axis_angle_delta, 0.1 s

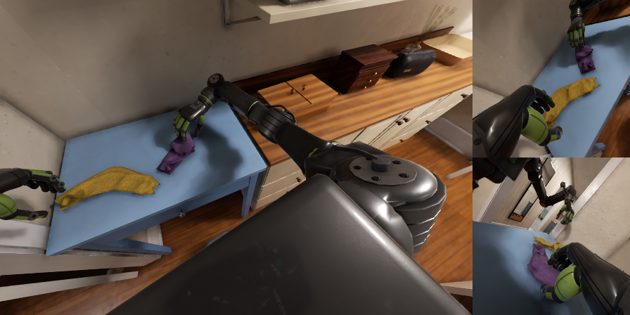R 523 -98 168, -15 48 -87, -26 83 50, 42, tips 14 18 124, 21 75 125, 4 75 125, -12 75 122, -28 78 109. L 403 266 285, 0 1 -100, -84 54 0, 41, tips 15 -19 124, 21 -75 125, 4 -74 125, -13 -75 122, -28 -77 109. Base. Camera 81 -37 640, 46 -29 -84, -53 -85 0

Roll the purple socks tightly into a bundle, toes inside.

right position: -0.1 0.1 -0.8; rotation: 0.25 0.97 -0.01 0.4; gripper: 4.2; thumb: 0.0 0.0 0.0; index: 0.0 0.0 0.0; middle: 0.0 0.0 0.0; ring: 0.0 0.0 0.0; little: 0.0 0.0 0.0
left position: 0.0 0.0 0.0; thumb: 0.0 0.1 0.0; index: 0.0 0.0 0.0; middle: 0.0 0.0 0.0; ring: 0.0 0.0 0.0
